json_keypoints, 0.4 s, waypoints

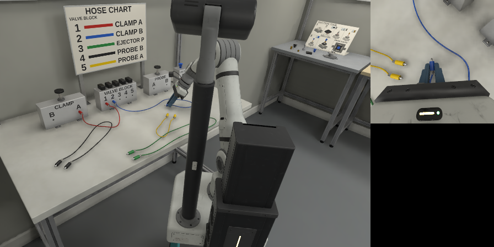R 535 303 886, -12 51 -85, 97 26 1, 12. Base. Camera -629 168 1513, 84 3 -54, 8 -99 7
{"arm": {"points": [550.1, 242.0, 987.9, 519.8, 298.9, 885.5, 550.4, 307.0, 885.9]}, "base": [0.0, 0.0, 0.000]}

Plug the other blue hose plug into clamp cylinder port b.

{"arm": {"points": [515.1, 277.4, 1040.2, 494.5, 337.3, 937.8, 514.2, 341.1, 938.1]}}
